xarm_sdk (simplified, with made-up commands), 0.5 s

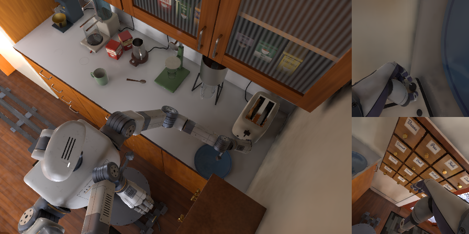R 289 51 345, 0 0 -100, 100 0 0, 96, tips 15 -12 123, 21 106 124, 4 106 125, -13 107 122, -28 104 102. L 568 639 43, 3 76 -65, -100 0 -5, 18, tips 15 -24 124, 15 -69 125, 6 -43 73, -10 -40 63, -21 -39 58. Base. Camera 464 22 1376, -22 36 -91, 83 56 2
right.set_servo_cartesian([289.0, 50.5, 344.5, -180.0, 0.0, 90.0])
right.set_gripper_position(850)
right.move_thumb(14.9, -12.1, 123.1)
right.move_index(21.1, 105.7, 124.2)
right.move_middle(3.9, 106.3, 125.3)
right.move_ring(-12.6, 106.7, 121.6)
right.move_little(-28.2, 104.4, 102.2)
left.set_servo_cartesian([568.0, 638.9, 43.2, -175.3, 49.0, -86.4])
left.set_gripper_position(155)
left.move_thumb(15.4, -23.8, 124.2)
left.move_index(15.2, -69.4, 125.1)
left.move_middle(6.5, -43.4, 73.3)
left.move_ring(-9.9, -40.3, 63.4)
left.move_little(-21.4, -39.3, 58.3)
base.move(0.0, 0.0, 0.0)

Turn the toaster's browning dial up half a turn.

right.set_servo_cartesian([289.4, 50.4, 344.5, -180.0, 0.0, 90.0])
right.move_thumb(14.9, -12.0, 123.1)
left.set_servo_cartesian([567.0, 640.8, 42.0, -145.7, 43.6, -65.3])
left.set_gripper_position(154)
left.move_thumb(15.2, -24.0, 124.2)
left.move_index(15.1, -69.8, 125.0)
left.move_middle(5.7, -43.2, 74.2)
left.move_ring(-9.9, -40.3, 65.4)
left.move_little(-21.0, -39.1, 58.7)
base.move(-0.1, 0.0, 0.0)
